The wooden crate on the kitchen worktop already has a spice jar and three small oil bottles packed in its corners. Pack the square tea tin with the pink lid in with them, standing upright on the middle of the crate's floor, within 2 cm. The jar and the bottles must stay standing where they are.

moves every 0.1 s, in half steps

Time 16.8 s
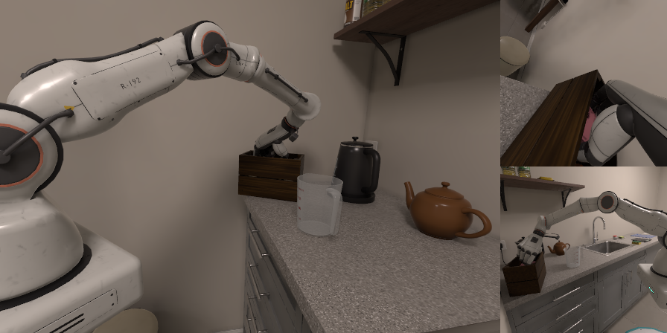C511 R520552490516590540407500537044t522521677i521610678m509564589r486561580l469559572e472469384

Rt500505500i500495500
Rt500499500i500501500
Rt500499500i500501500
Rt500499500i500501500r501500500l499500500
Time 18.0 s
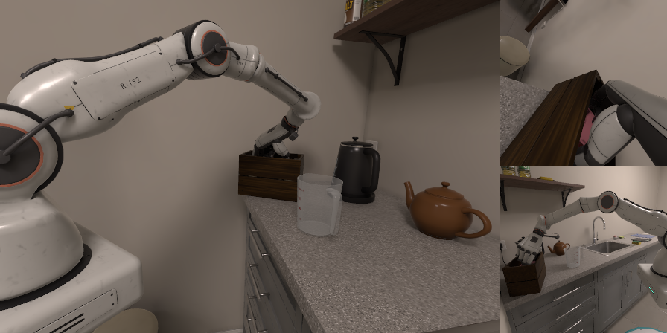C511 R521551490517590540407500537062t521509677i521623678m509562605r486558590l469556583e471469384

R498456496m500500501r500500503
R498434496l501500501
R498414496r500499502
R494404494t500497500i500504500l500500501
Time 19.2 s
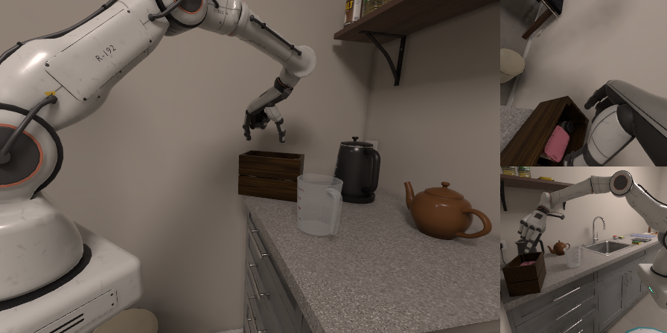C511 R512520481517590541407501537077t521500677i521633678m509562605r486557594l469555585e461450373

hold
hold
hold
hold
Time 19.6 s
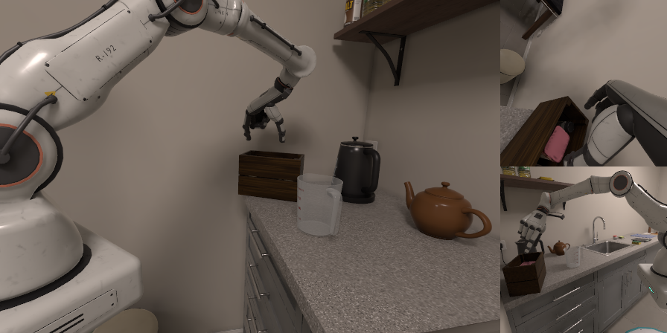C511 R512520481517590540407500537077t521500677i521633678m509562605r486557594l469555585e461450373

hold
hold
hold
hold
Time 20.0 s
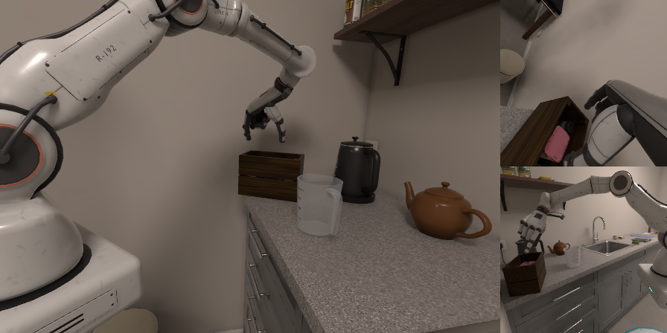C511 R512520481517590540407500537077t521500677i521633678m509562605r486557594l469555585e461450373

hold
hold
hold
hold
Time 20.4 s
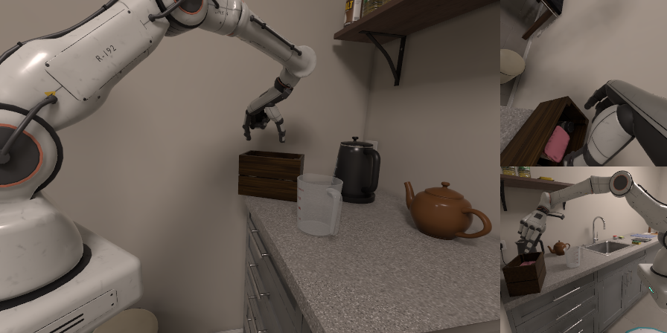C511 R512520481517590540407500537077t521500677i521633678m509562605r486557594l469555585e461450373

done
